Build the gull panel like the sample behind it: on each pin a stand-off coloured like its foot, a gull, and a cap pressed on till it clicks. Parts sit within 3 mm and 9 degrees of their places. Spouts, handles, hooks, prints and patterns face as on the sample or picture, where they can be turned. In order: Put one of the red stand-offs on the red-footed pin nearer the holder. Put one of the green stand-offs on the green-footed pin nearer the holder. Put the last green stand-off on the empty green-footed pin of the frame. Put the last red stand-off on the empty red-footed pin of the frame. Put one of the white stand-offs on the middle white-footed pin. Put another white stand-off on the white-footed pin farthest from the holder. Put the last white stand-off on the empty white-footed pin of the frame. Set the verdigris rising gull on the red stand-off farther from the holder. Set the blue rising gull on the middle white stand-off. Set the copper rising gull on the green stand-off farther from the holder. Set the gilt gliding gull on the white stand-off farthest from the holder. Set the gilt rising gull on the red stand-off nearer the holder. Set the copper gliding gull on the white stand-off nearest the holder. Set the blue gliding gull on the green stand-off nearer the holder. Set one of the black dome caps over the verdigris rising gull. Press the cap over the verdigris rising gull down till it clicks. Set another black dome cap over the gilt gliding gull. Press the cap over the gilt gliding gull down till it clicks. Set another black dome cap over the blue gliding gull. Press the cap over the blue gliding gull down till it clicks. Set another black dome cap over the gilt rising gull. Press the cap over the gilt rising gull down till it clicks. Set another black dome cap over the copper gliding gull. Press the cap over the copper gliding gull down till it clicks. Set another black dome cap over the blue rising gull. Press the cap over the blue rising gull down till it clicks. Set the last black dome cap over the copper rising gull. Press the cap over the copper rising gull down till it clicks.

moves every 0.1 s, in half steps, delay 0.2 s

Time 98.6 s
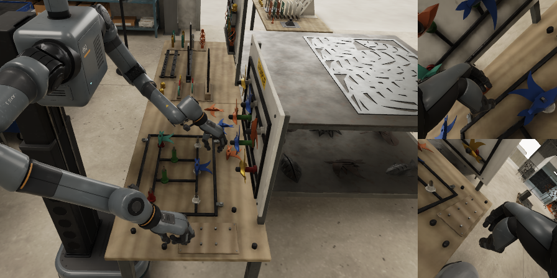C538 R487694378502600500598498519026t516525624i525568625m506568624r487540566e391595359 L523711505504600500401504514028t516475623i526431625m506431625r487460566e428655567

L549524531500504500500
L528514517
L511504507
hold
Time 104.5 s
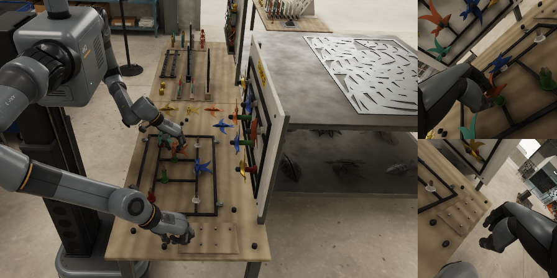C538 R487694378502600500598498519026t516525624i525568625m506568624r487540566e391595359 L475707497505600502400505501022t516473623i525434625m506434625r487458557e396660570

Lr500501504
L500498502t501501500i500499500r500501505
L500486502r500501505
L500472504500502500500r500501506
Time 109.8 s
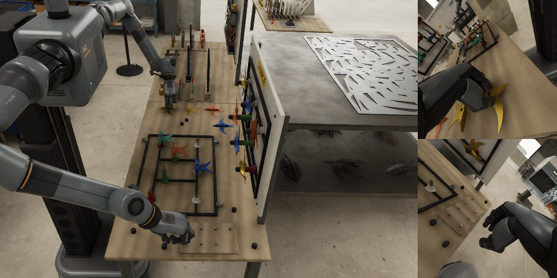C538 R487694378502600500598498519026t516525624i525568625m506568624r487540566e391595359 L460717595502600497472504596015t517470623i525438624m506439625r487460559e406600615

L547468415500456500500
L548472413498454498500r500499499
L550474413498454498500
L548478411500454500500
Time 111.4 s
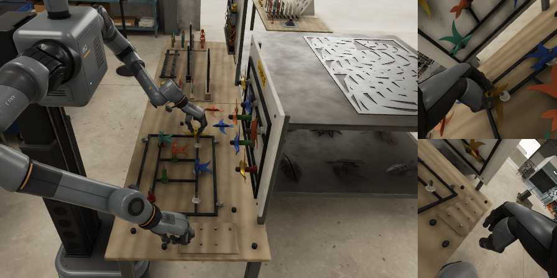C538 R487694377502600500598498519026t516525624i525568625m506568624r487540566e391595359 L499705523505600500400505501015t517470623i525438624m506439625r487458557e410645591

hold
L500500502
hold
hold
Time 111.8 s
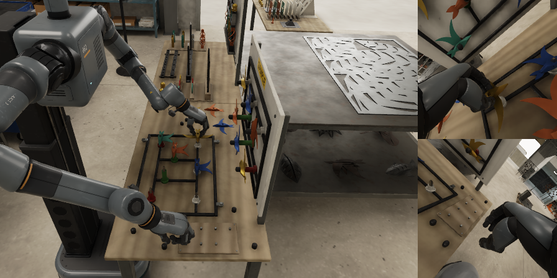C538 R487694378502600500598498519026t516525624i525568625m506568624r487540566e391595359 L499705522505600500400505499015t517470623i525438624m506439625r487458557e411647589

hold
L500506500506502501500
L500512502510502503500
L500514500
L500516500502502502500
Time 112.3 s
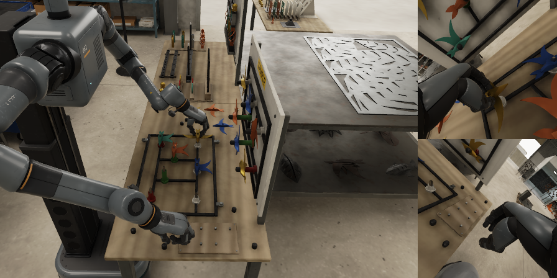C538 R487694378502600500598498519026t516525624i525568625m506568624r487540566e391595359 L500707523504600504400504500015t517470623i525438624m506439625r487458557e412648588

L500522500
L498524500t500492498i500504499m500504499r500499500
L498524500t500497500i500501500m500501500
L500522500t500501500i500499500m500499500r500501500
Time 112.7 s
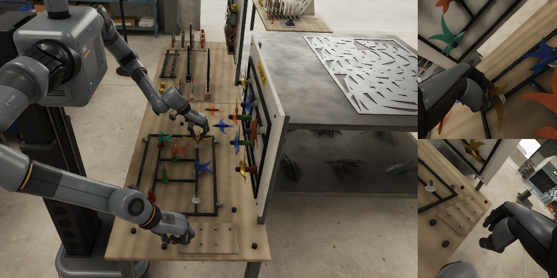C538 R487694378502600500598498519026t516525624i525568625m506568624r487540566e391595359 L500710523503600504400503501015t517470623i525438624m506439625r487458557e413649587

L500516500t500501500i500499500r500501500
Lt500502500i500498500m500498500e504498500
Lt500502500i500497500m500498500
Lt500505500i500495500m500494500r500500502
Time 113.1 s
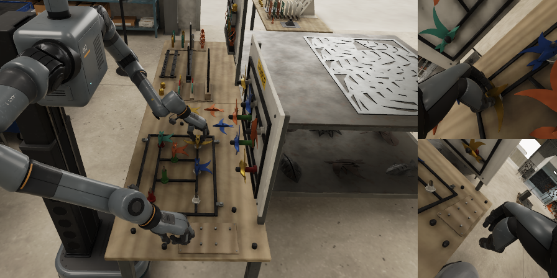C538 R487694378502600500598498519026t516525624i525568625m506568624r487540566e391595359 L500714522503600504400503501018t517472624i525437625m506437625r487458557e413649586

Lt500504500r500501505
Lt500504500r500501505
L500498500r500501506
L500484500t500501500i500499500r500500505
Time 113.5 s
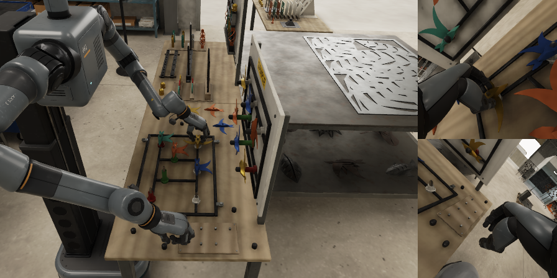C538 R487694378502600500598498519026t516525624i525568625m506568624r487540566e391595359 L500714523503600504400503501027t517476624i525432625m506431625r487459560e413649586

L499470506t500499500r500500504
L495464528
L488466555
L483476583t500499500e466452559
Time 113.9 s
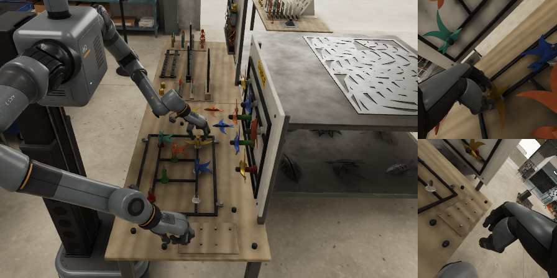C538 R487694378502600500598498519026t516525624i525568625m506568624r487540566e391595359 L499709525503600504400503501029t517476624i526431625m506431625r487460566e412647589

L481488601e459440564
L480500609498500500500e453436559
L478508608e454438549
L479516606e458442540
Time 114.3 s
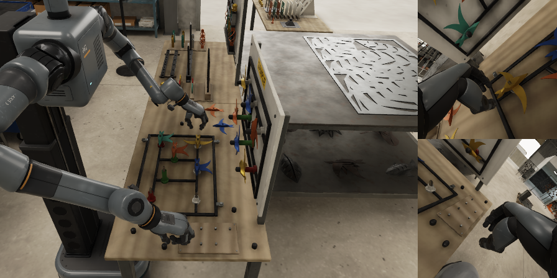C538 R487694378502600500598498519026t516525624i525568625m506568624r487540566e391595359 L496706542503600504400503501028t517476624i526431625m506431625r487460566e403635602

L479522606498500500500e463446530
L478524608e465452524
L479522606e470458519
L479522606e474464513
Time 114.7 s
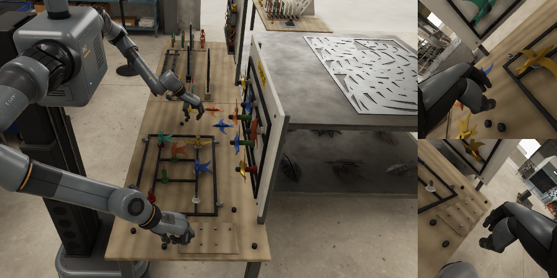C538 R487694378502600500598498519026t516525624i525568625m506568624r487540566e391595359 L491710568504600502400504501028t517476624i526431625m506431625r487460566e395623609

L481520607498500498500e477470510
L481518603
L482514593
L485510567
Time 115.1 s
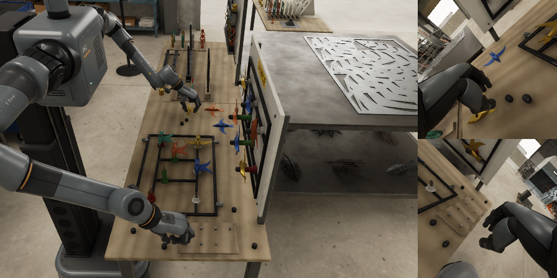C538 R487694378502600500598498519026t516525624i525568625m506568624r487540566e391595359 L487715591505600501400504501028t517476624i526431625m506431625r487460566e390617611

L492506541
L498502520
L499502506
hold
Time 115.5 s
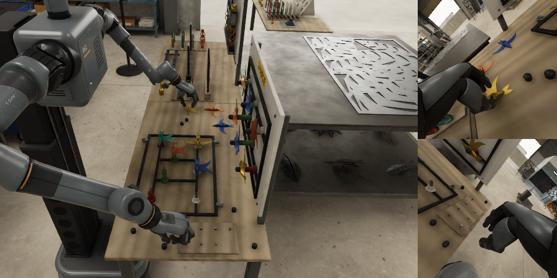C538 R487694378502600500598498519026t516525624i525568625m506568624r487540566e391595359 L485716601505600501400505501028t517476624i526431625m506431625r487460566e388615612

hold
hold
L500510498498500502500
L500522498
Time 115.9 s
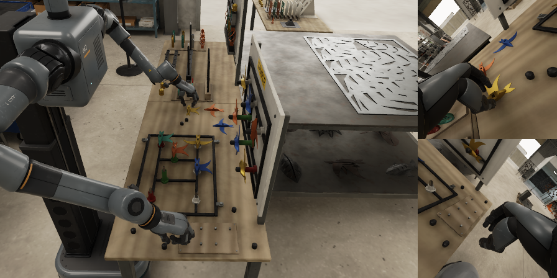C538 R487694378502600500598498519026t516525624i525568625m506568624r487540566e391595359 L485717601504600501400504501028t517476624i526431625m506431625r487460566e388615611

L500524498
L498520498t500497500i500503500m500504500
L500512500t500495500i499505500m500506500
Lt500495500i499505500m500506500
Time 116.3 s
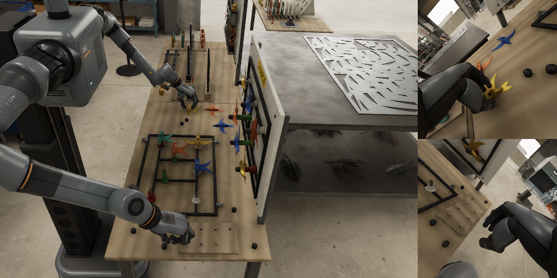C538 R487694378502600500598498519026t516525624i525568625m506568624r487540566e391595359 L484721600504600500400504501025t517474624i525432625m506433625r487460566e389619610

Lt500496500i499506500m500506500
Lt500496500i499506500m500506499
L500500500t500501500i500504500m500501499
Lt500495499i500502499m500502499
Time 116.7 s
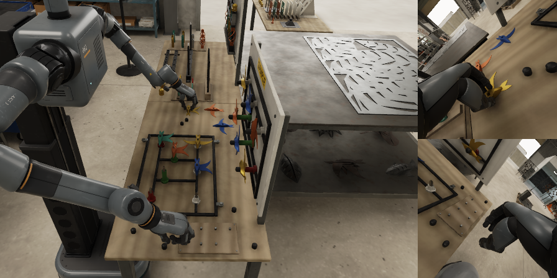C538 R487694378502600500598498519026t516525624i525568625m506568624r487540566e391595359 L485722601504600500400504501017t517472624i525438625m506438625r487460566e389620610

Lt501490497i500502498m500503498r500500498
Lt501487496i500503498m500505498r500500497
Li500504499
Lt501490497i500506499m500506498r500500497
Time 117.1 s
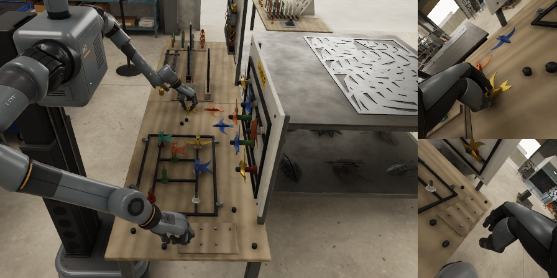C538 R487694378502600500598498519026t516525624i525568625m506568624r487540566e391595359 L484722601504600500400504501015t517470623i525437624m506438625r487459564e389620610

Lr500500497
hold
L500498498r500500497
L500486496
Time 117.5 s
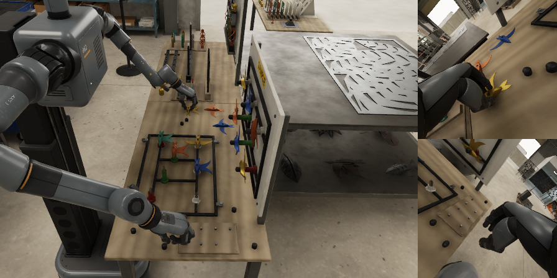C538 R487694378502600500598498519026t516525624i525568625m506568624r487540566e391595359 L485722601504600500400504501015t517470623i525438625m506439625r487459561e389620610

L497474488
L493466457m500505498r500499498
L488462426
L486456406
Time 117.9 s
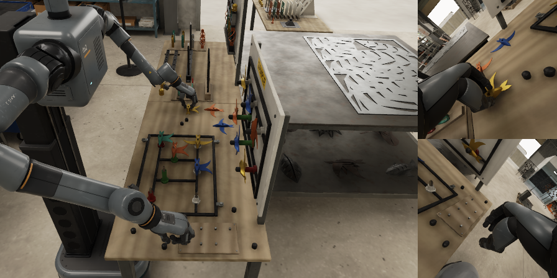C538 R487694378502600500598498519026t516525624i525568625m506568624r487540566e391595359 L484716594504600500400504501015t517470623i525438625m506438625r487459558e388616611

L484456402r500499499e498486504
L485456400
L485458400
L485464398
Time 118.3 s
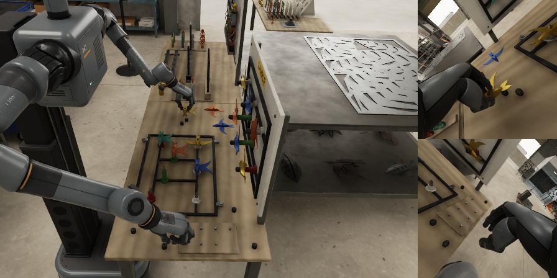C538 R487694378502600500598498519026t516525624i525568625m506568624r487540566e391595359 L481708576504600501400504501015t517470623i525438625m506438625r487458557e386614612

L485466396
L483472396
L483476394e514556477
L483482392500500502500e519566470
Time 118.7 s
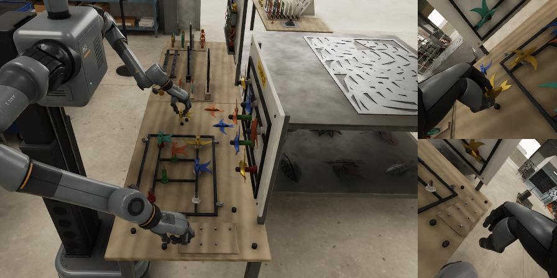C538 R487694378502600500598498519026t516525624i525568625m506568624r487540566e391595359 L476700551504600501400504501015t517470623i525438625m506438625r487458557e386621609

L483484394e520574460
L483484394e521576452
L481484391e524576442
L481482391e527574435
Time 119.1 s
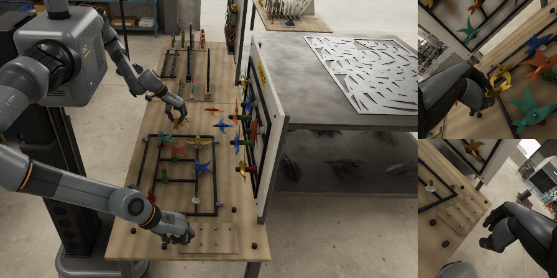C538 R487694378502600500598498519026t516525624i525568625m506568624r487540566e391595359 L473696528503600501400503500015t517470623i525438625m506438625r487458557e391637601

L483484392e530570427
L483484392e533566421
L483484394e533558417
L483484394498498500500e534552411
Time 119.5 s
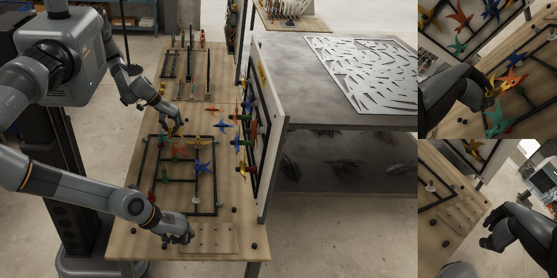C538 R487694378502600500598498519026t516525624i525568625m506568624r487540566e391595359 L469693507503600501400503500015t517470623i525438625m506438625r487458557e397652585

L481486391e532544407
L481494391e528536404
L483502392e526526404
L483514394e522518408
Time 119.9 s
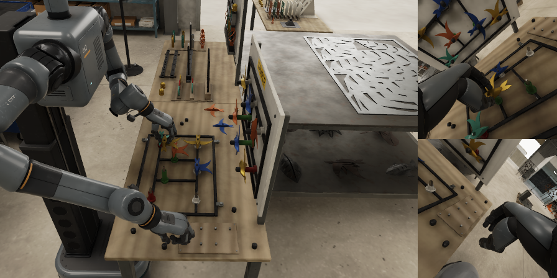C538 R487694378502600500598498519026t516525624i525568625m506568624r487540566e391595359 L465691481503600500400503499015t517470623i525438625m506438625r487458557e404662565

L483524396e518512411
L483530398e513508413
L483530400e511502413
L482528404e515494419
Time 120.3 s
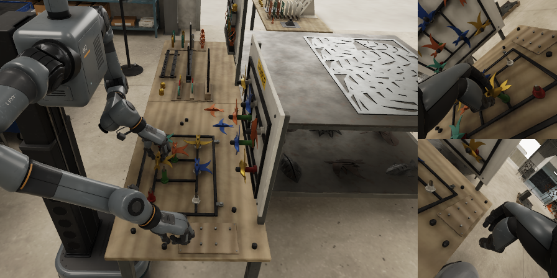C538 R487694378502600500598498519026t516525624i525568625m506568624r487540566e391595359 L462695461503600501400503499015t517470623i525438625m506438625r487458557e408665545

L485526412e534486431
L491518435e545484453
L494512461e539488474
L498506484e521494488
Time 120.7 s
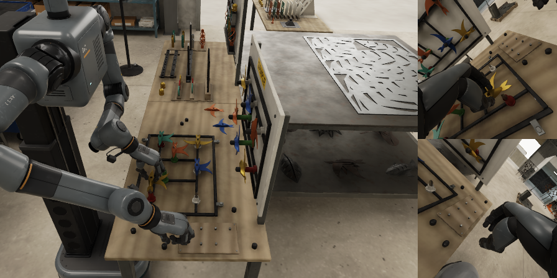C538 R487694377502600500598498519026t516525624i525568625m506568624r487540566e391595359 L459701442503600501400503499015t517470623i525438625m506438625r487458557e414663531

Le508498497
hold
hold
hold
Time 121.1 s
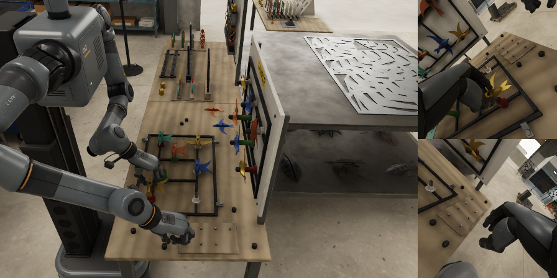C538 R487694378502600500598498519026t516525624i525568625m506568624r487540566e391595359 L458701440503600500400503499015t517470623i525438625m506438625r487458557e417662529

L500504502500504496500e509498509
L498510504499506492500e518498516
L498516504499506492500e521498514
L500518502e517496510
